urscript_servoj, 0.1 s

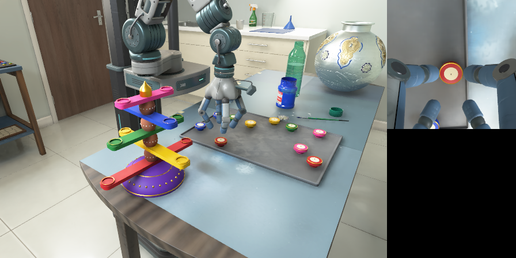R joints 66 -73 23 124 0 33 140, 447 -113 87, 0 0 -100, -68 -73 0, 52, tips 0 -35 158, 35 0 157, 0 35 157, -35 0 157. Torso joints 580. Base. Camera 913 -748 458, -61 66 -45, 73 68 -1
servoj([1.1510, -1.2729, 0.4032, 2.1609, 0.0029, 0.5804, 2.4425])
rq_move(173)
set_thumb([0.000, -0.035, 0.158])
set_index([0.035, 0.000, 0.157])
set_middle([0.000, 0.035, 0.157])
set_ring([-0.035, 0.000, 0.157])
set_torso([0.580])
set_base([0.000, 0.000, 0.0000])

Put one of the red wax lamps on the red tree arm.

servoj([1.1499, -1.2692, 0.4325, 2.1653, 0.0010, 0.5392, 2.4421])
set_index([0.036, 0.000, 0.157])
set_middle([0.000, 0.036, 0.157])
set_ring([-0.036, 0.000, 0.157])
set_base([0.000, 0.000, -0.0002])
